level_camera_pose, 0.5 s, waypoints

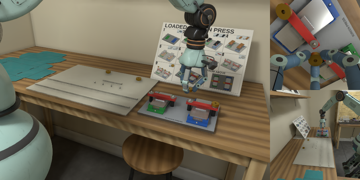R 205 326 721, 0 100 1, -100 0 6, 21, tips 0 -17 146, 16 10 146, -17 10 146. Base. Camera 424, 1 42 91, 100 -3 0
R551581430500600501400500506021t500500500i500500500m500500500 B500500500

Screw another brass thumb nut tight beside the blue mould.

R553582428501600500400501491006t500510496i487492494m513494494
